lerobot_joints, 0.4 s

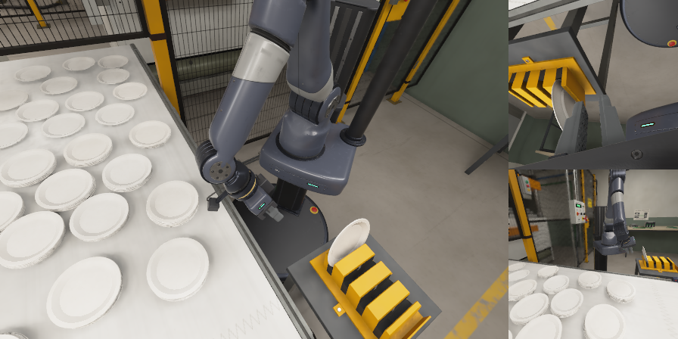R joints 17 37 108 32 65 -5, 352 25 923, -25 58 -78, -60 -72 -34, 16. Torso joints 529. Camera 669 70 1438, -62 -22 -75, -42 90 8
{"j1.pos": 16.8, "j2.pos": 37.3, "j3.pos": 108.4, "j4.pos": 32.1, "j5.pos": 65.4, "j6.pos": -4.7, "grip.pos": 15, "t1.pos": 528.7}

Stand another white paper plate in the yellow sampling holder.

{"j1.pos": 35.9, "j2.pos": 40.0, "j3.pos": 108.5, "j4.pos": 32.2, "j5.pos": 63.7, "j6.pos": -21.0, "grip.pos": 15, "t1.pos": 528.6}
